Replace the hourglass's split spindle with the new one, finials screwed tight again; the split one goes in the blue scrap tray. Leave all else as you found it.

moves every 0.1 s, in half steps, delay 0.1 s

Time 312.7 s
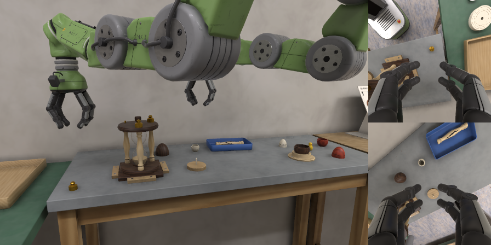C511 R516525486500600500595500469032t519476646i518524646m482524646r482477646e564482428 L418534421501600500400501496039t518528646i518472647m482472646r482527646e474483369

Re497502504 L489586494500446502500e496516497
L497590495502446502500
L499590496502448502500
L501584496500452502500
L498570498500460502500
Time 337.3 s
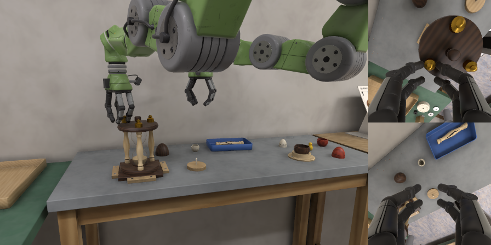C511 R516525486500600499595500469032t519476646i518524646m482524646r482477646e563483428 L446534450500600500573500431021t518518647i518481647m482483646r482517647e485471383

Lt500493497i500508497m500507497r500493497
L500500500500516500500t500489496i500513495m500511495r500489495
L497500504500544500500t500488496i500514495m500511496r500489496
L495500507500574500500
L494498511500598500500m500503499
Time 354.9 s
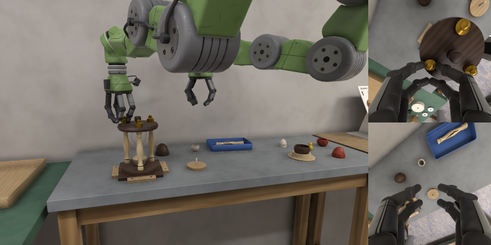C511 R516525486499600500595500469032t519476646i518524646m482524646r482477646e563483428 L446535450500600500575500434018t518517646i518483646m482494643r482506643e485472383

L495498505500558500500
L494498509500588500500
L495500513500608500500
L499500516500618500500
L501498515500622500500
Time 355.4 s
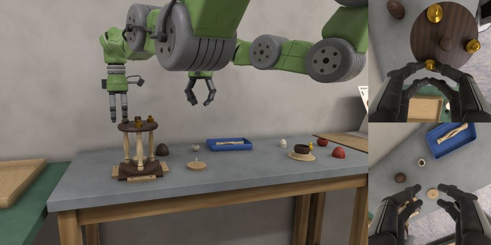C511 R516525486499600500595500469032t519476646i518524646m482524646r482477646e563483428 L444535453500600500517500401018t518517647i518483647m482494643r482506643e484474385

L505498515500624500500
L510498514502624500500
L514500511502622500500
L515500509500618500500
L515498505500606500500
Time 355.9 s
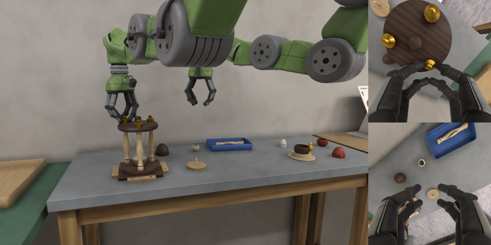C511 R516525486499600500595500469032t519476646i518524646m482524646r482477646e563483428 L446535457500600500420500440018t518517647i518483647m482494643r482506643e484478389

L514498501500588500500t500492498i500512496m500504499r500496499
L509500498500554500500t500497500i500504499m500501500r500499500
L505498497t500501500i500499500m500499500r500501500
Li500499500m500499500
L501496496502496500500t500502499i500499499m500498499r500502499
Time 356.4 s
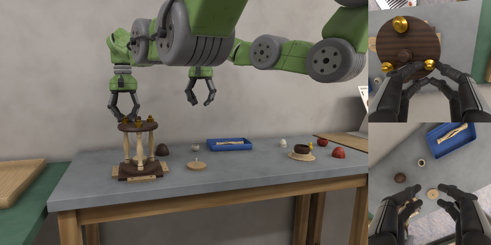C511 R516525486499600499595500469032t519476646i518524646m482524646r482477646e563483428 L448535458500600500401500488021t518518647i518481647m482493644r482507644e485480390

L497492495502472500500t500502500i500498500m500497500r500503500
L493490495500440500500t500505500i500496500m500493501r500508501
L489492492500412500500t500503500m500490502r500510502
L488498488500392500500i500499500m500490503r500510503
L489498484500382500500m500492502r500507502
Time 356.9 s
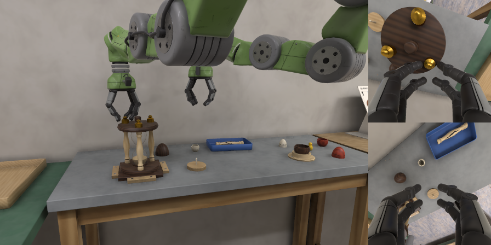C511 R516525486499600500595500469032t519476646i518524646m482524646r482477646e563483428 L446533457500600500417500444029t518522647i518477647m482485645r482515644e484477389

L489498482500378500500
L494498478500376500500r500503501
L498498477500376500500
L504500478500378500500
L508500481500382500500t500497500i500504499m500502500r500497500
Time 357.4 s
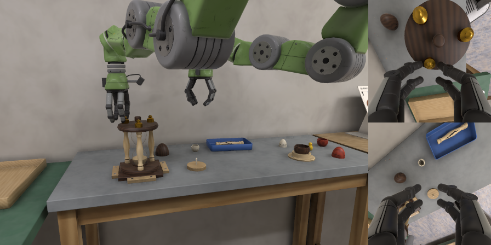C511 R516525486500600499595500469032t519476646i518524646m482524646r482477646e563483428 L444534453500600500512500401028t518522647i518478647m482479646r482521647e484472386

L509504483500394500500t500495500i500506500m500504501r500495500
L509504485500412500500t500495500r500495500
L506504489500446500500t500495500i500505500m500505500r500495500
L503502494t501500500i500501500m500506500r500495500
Lt500496498i500507497m500506498r500495498
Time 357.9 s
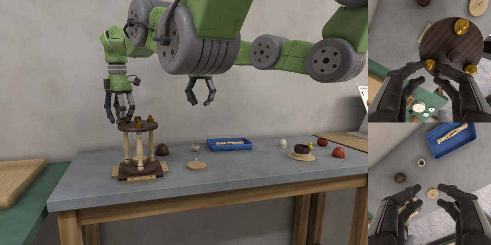C511 R516525486499600499595500469032t519476646i518524646m482524646r482477646e563483428 L446534450500600500575500434020t518518647i518482647m482484647r482516647e485472383

Lt500492497i500513495m500509496r500491496
Lt500489496i500516494m500511495r500489495
hold
L500498498500502500500t500489496
L500498500500520500500
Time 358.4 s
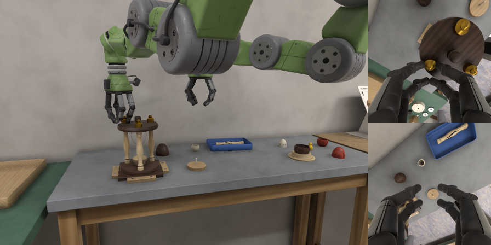C511 R516525486499600500595500469032t519476646i518524646m482524646r482477646e563483428 L446535450500600500575500434018t518518647i518483646m482494643r482507643e485472383

L498498502500544500500
L495500505500570500500
L494500509500586500500
L498498512500596500500
L500498512500602500500
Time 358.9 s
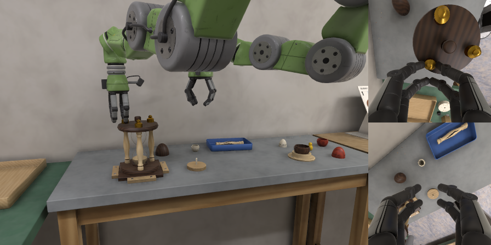C511 R516525486499600500595500469032t519476646i518524646m482524646r482477646e563483428 L444535452500600500531500405018t518517646i518483647m482494643r482507643e484473385

L502500513502602500500
L504500511502600500500
L506498509500594500500
L508498510500588500500
L509498508500580500500
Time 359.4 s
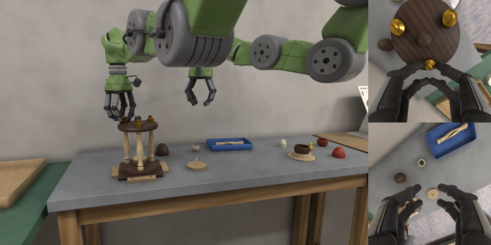C511 R516525486499600500595500469032t519476646i518524646m482524646r482477646e563483428 L445535456500600500447500415018t518517646i518483647m482494643r482507643e483476388

L509500504502572500500
L510500502502562500500
L508498500500554500500
L506498499500544500500
L506500499500534502500
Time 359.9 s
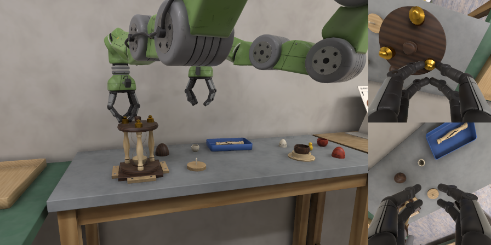C511 R516525486499600500595500469032t519476646i518524646m482524646r482477646e563483428 L447535458500600500409500458018t519517646i518483647m482494643r482507643e484478390

L505500497500520502500
hold
L501498496
hold
hold
L503498496500512500500i501516494m500504498
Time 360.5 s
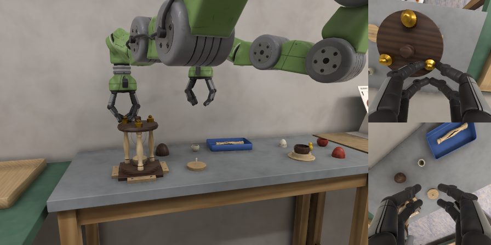C511 R516525486499600499595500469032t519476646i518524646m482524646r482477646e563483428 L447535458500600500405500469018t519517646i518483647m482494643r482507643e485479390

L505498497500524500500
L505498497500528500500
L505500497500524500500i501516494
L503498496500516500500i501516494
Li501516494
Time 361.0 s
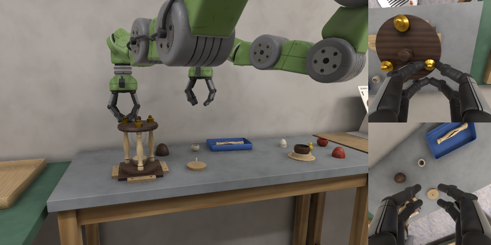C511 R516525486499600500595500469032t519476646i518524646m482524646r482477646e563483428 L448535458500600500401500486018t519517646i518483647m482494643r482507643e485480390

Li502516494
Li502516494
Li502516494
Li502516494
Li502516494
Li502516494
Lt499493498i502512496m500503499r500497499
Lt500497499i501504499m500501500r500499500
Lt500501500i500499500m500499500r500501500
L501498496t500501500i500499500m500499500r500501500
L501494496502498500500t500502500i500499500m500498500r500502500
L499492496502486500500t500503500i500498500m500497500r500503500
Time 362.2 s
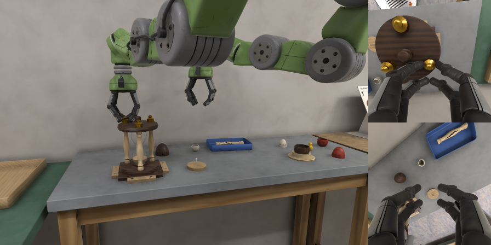C511 R516525486499600499595500469032t519476646i518524646m482524646r482477646e563483428 L448535458500600500401500487022t519518647i518481647m482493643r482508643e485480390

L497492495500470500500t500504500i500497499m500496500r500504500
L495494495500454500500t500502500i500497499
L493496493500442500500i500498500m500493501r500506501
L493498493500438500500m500492502r500508502
L493498493500436500500i500501500m500492502r500508502
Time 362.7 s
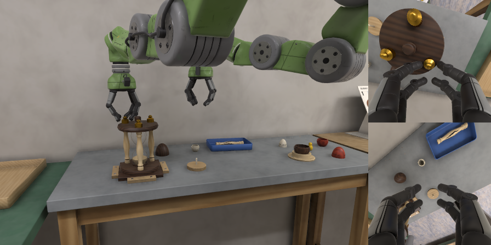C511 R516525486500600500595500469032t519476646i518524646m482524646r482477646e563483428 L447533457500600500412500453028t519522647i518477647m482487644r482513644e484478389

L494500491500438500500t499500500i500501500m500494502r500506502
Re497498504 L496502489502440500500t499497500i500504500m500500502r500501502e494508499
L498504489500448500500t499495500i500505500m500503501r500498501e496512497
L498506491500458500500t500495500i500506500r500496501e496506499
L499500496500474500500t500495500i500506500m500505500r500495500e496496499
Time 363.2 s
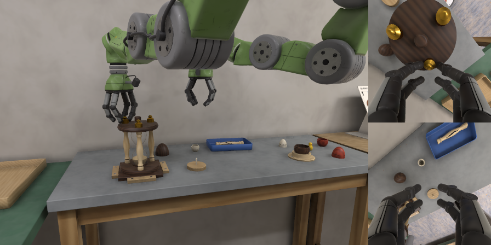C511 R516525486500600499595500469032t519476646i518524646m482524646r482477646e564483428 L445534456500600500447500415021t518518647i518481647m482482647r482518647e484477388

Lt500499500i500501500m500504500r500495500
L503500496t500496499i500506498m500504499r500497499
Lt500493497i500511496m500508497r500493497
Lt500489495i500516493m500512494r500489494
hold
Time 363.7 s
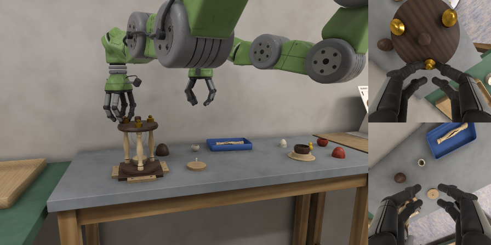C511 R516525486500600500595500469032t519476646i518524646m482524646r482477646e563483428 L445535456500600500453500412019t518517647i518482647m482490645r482511645e483477388

L503500496500504500500t500489496i500516494m500507497r500493497
L504498499500520500500
L506498503500538500500
L506498503502548500500
L506498503502550500500
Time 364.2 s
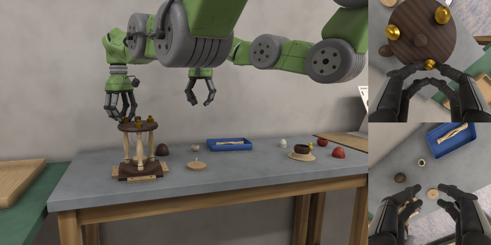C511 R516525486500600500595500469032t519476646i518524646m482524646r482477646e564483428 L445535456500600500438500421018t518517646i518483646m482494643r482507643e483477389

L508500501500546500500
L508500501500542500500
L506500499500540500500
L506500499500536500500
L506498499500530500500
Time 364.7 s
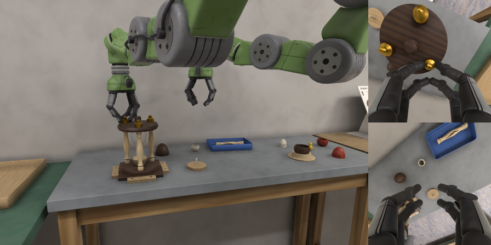C511 R516525486499600500595500469032t519476646i518524646m482524646r482477646e564483428 L447535457500600500413500450018t519517647i518483647m482494643r482507643e484479390

L504498499500526500500
L505500497500522500500
L505500497500518500500
hold
L500498500502504500500
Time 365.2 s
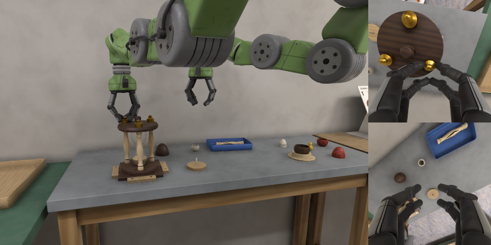C511 R516525486499600500595500469032t519476646i518524646m482524646r482477646e563483428 L448535457500600499405500468018t519517647i518482647m482494643r482507643e484480390

L500498500
hold
hold
L502498500500512500500
L504498501500524500500
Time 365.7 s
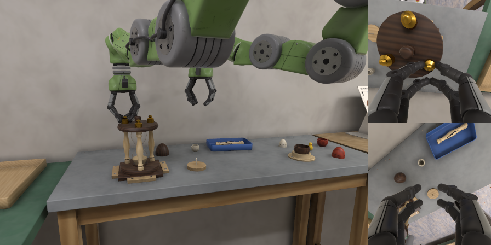C511 R516525486499600500595500469032t519476646i518524646m482524646r482477646e563483428 L447535457500600500405500469018t519516647i518482647m482494643r482507643e484480390

L506500501500528500500i501516494
L504500499500524500500i501516494
L505498497500514500500i501516494
L503498496i501516494
Li502516494
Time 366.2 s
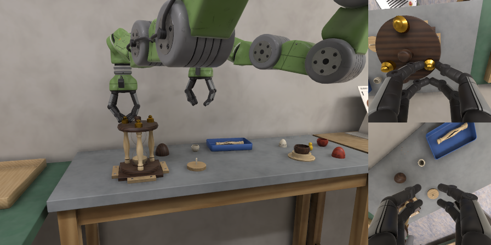C511 R516525486499600499595500469032t519476646i518524646m482524646r482477646e563483428 L448535458500600500401500487018t519516647i518483647m482494643r482507643e485481390

Li502516494
Li502516494
Li502516494
Li502516494
Li502516494
L501496496i502516494
L501484496i502516494
L501470496i502516494
L499448496i502516494
L498442491t500496499i502508497m500503499r500497499
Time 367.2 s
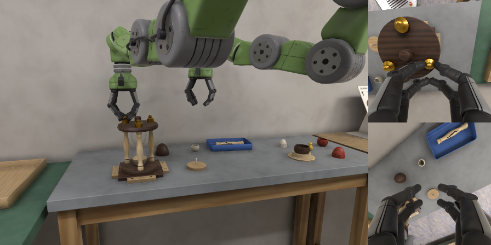C511 R516525486500600499595500469032t519476646i518524646m482524646r482477646e564483428 L448532458500600500401500487009t518512645i518487645m482494643r482507643e485480390

L485452483500496500500t500505502i501495502m500497501r500501501
L471468470500492500500t500510503i500487504m500491502r500508502
L452480452500488500500t500515503i500482504m500484503r500515503
L441490438500484500500t500518501i500480502m500480502r500520502
L434494428500482498500t500518501i500481501m500479502r500521502
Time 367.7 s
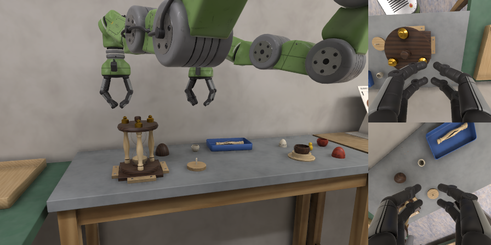C511 R516525486499600499595500469032t519476646i518524646m482524646r482477646e563483428 L442522453499600500402499482017t518517646i518484646m482487645r482513645e482474387

L435494423500480500500t500512500
L438492421500480500500i500493500
L444494422498480500500
L450494429498484500500
L461496440498486500500m500499500r500501500
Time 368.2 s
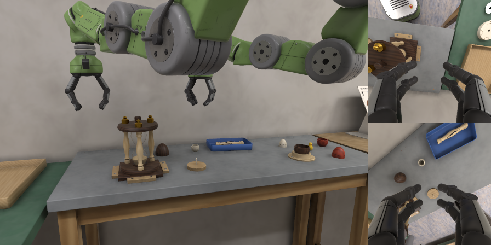C511 R516525486500600499595500469032t519476646i518524646m482524646r482477646e564483428 L425521434500600501406500465052t518534647i518466647m482467647r482533647e475475377

L474496456500490500500
L485496471500492500500
L495496485
hold
hold
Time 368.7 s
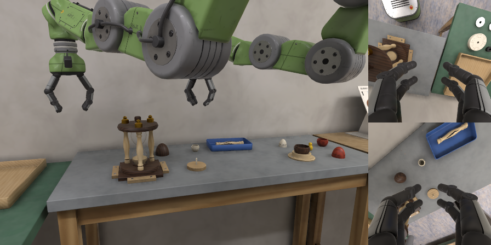C511 R516525486500600500595500469032t519476646i518524646m482524646r482477646e563483428 L418520424500600501409501457053t518534647i518466647m482466647r482534647e473475371

hold
hold
hold
hold
hold
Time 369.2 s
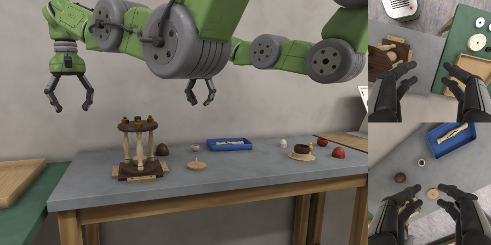C511 R516525486500600500595500469032t519476646i518524646m482524646r482477646e563483428 L418520424500600500409500458053t518534647i518466647m482466647r482534647e473475371

hold
hold
hold
hold
hold
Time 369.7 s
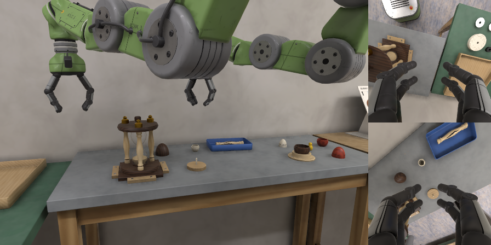C511 R516525486500600500595500469032t519476646i518524646m482524646r482477646e563483428 L418520424500600500409500458053t518534647i518466647m482466647r482534647e473475371

done
